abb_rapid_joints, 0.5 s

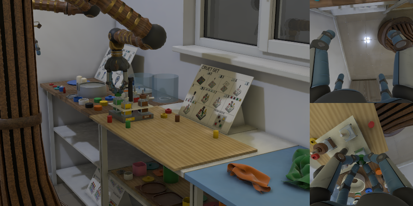R joints 20 55 -104 107 52 -89 -15, 453 89 154, 1 0 -100, -30 95 0, 24, tips 0 -22 179, 22 0 179, 0 22 179, -22 0 179. L joints 21 68 101 131 -66 -97 -21, 111 655 310, 0 0 -100, 66 -75 0, 195, tips 0 110 179, 110 0 179, 0 -110 179, -110 0 179. Torso joints 560. Base. Camera -548 -2062 698, 48 84 -25, 87 -49 0
T_ROB_R: MoveAbsJ [19.9,55.0,-104.4,107.3,52.0,-88.7,-15.1], vmax, fine, tool0;
T_ROB_R: g_MoveTo 24.1;
T_ROB_R: Set_thumb [0.0,-22.1,178.6];
T_ROB_R: Set_index [21.8,0.2,178.7];
T_ROB_R: Set_middle [-0.5,21.6,178.5];
T_ROB_R: Set_ring [-22.0,-0.1,178.6];
T_ROB_L: MoveAbsJ [20.5,67.9,100.6,130.6,-66.1,-96.5,-20.6], vmax, fine, tool0;
T_ROB_L: g_MoveTo 195.4;
T_ROB_L: Set_thumb [0.0,109.7,178.9];
T_ROB_L: Set_index [109.7,0.0,178.9];
T_ROB_L: Set_middle [0.0,-109.8,178.8];
T_ROB_L: Set_ring [-109.8,0.0,178.8];
Set_torso [560.3];
Set_base [0.0,0.0,0.0];

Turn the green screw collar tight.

T_ROB_R: MoveAbsJ [20.7,51.9,-102.6,106.9,49.9,-91.0,-4.8], vmax, fine, tool0;
T_ROB_R: g_MoveTo 23.3;
T_ROB_R: Set_thumb [0.0,-21.2,178.6];
T_ROB_R: Set_index [22.3,0.3,178.6];
T_ROB_R: Set_middle [0.6,21.5,179.0];
T_ROB_R: Set_ring [-22.2,0.5,178.8];
T_ROB_L: MoveAbsJ [20.5,68.0,100.6,130.6,-66.2,-96.5,-20.5], vmax, fine, tool0;
